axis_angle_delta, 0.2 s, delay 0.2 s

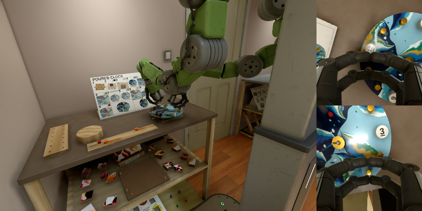R 404 38 907, 15 -4 -99, -24 -97 0, 0, tips 18 -8 131, 18 5 130, -18 6 131, -18 -6 131. L 545 106 907, 8 -28 -96, -96 -28 0, 0, tips 18 8 130, 18 -5 130, -18 -6 130, -18 6 130. Base. Camera -230 537 1211, 81 -47 -34, -51 -86 -5

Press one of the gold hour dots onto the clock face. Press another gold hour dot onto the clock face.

right position: 0.1 0.0 -1.1; thumb: 0.0 0.1 -0.1; index: 0.0 -0.2 -0.2; middle: 0.0 -0.2 -0.2; ring: 0.0 0.2 -0.2
left position: -0.1 0.1 -0.9; thumb: 0.0 -0.1 -0.1; index: 0.0 0.2 -0.1; middle: 0.0 0.2 -0.1; ring: 0.0 -0.2 -0.1
base: 0.0 0.0 0.0
